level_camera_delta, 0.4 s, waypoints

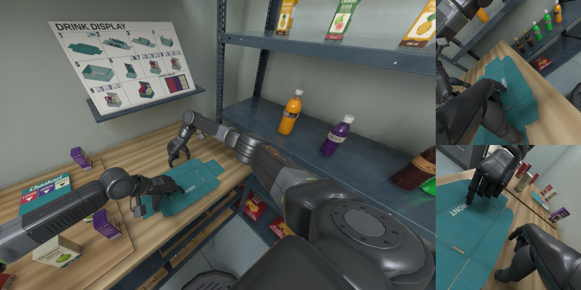R -178 531 483, 0 100 -1, -79 -1 -61, 51, tips 16 2 125, 15 91 126, 6 44 74, -9 41 66, -21 39 60. L -178 537 288, 1 100 1, -77 1 -64, 70, tips 14 12 122, 15 -102 124, 6 -43 75, -10 -40 66, -21 -39 60. Base. Head -34 40. Camera 550, 1 66 75, 100 -2 0

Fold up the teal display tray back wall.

R507497491500500500501t500500499i500500500m500500500r500500499l500500500 L497510498499500501485t498495501i500511503m500500501r500500500l500499500 B500500500
